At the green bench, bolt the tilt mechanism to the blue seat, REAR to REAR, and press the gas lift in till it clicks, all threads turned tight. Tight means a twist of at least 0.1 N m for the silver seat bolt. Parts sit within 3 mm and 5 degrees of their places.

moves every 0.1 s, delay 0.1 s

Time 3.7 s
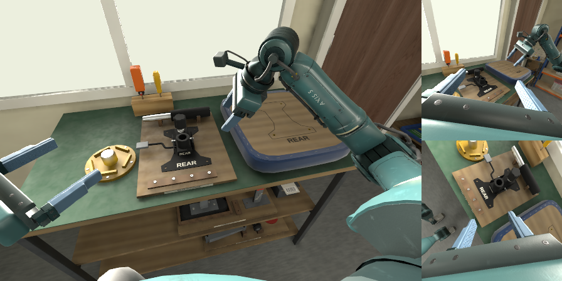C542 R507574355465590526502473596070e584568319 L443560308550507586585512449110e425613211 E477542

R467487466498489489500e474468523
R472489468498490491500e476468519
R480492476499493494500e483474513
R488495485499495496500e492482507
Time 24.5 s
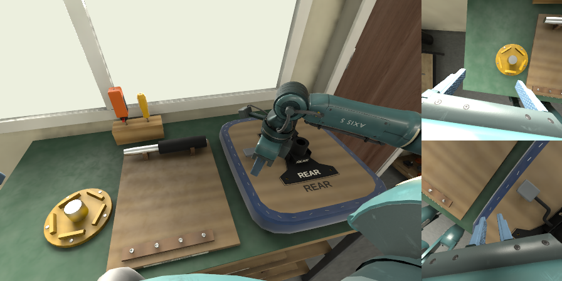C542 R529605333485599503551505586024e606558307 L391568303481595524598517511110e371535224 E477542

R464512474498519497500
R463512474498519497500
R463513474498519497500
R463513474498518497500
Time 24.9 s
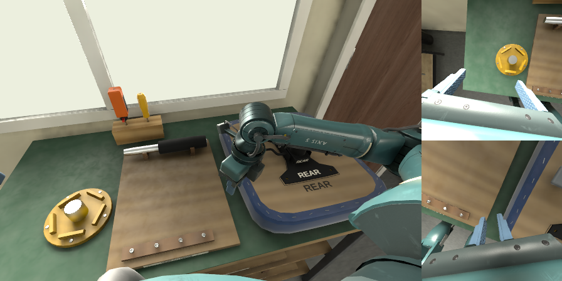C542 R513610322490599504572504569024e590568315 L391568303481595524598517511110e371535224 E477542

R463513474498519497500
R464512474498519498500
R464512474498519498500e456509510
R464513474498518498500e454498512
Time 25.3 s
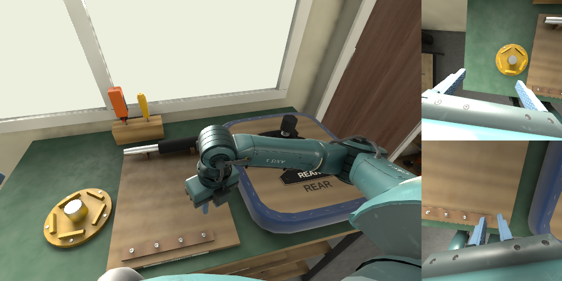C542 R500614313495600503586503550024e576576318 L391568303481595524598517511110e371535224 E477542

R467514477498517497500e458500508
R472515480498514498500
R480515486498511499500
R488515491499507499500
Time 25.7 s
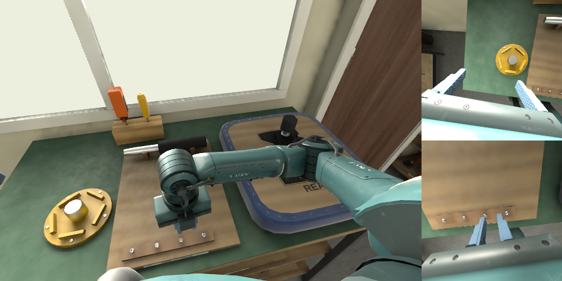C542 R485621302500600501596500527024e556579320 L391569303481595524598517511110e371535224 E477542

R494513496
R498509498
R500504500
hold
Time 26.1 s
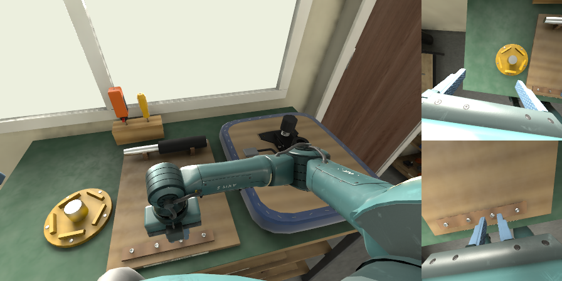C542 R482626300501600500598499522024e554581319 L391569303481595524598517511110e371535224 E477542

hold
hold
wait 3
R500502500
R500505500
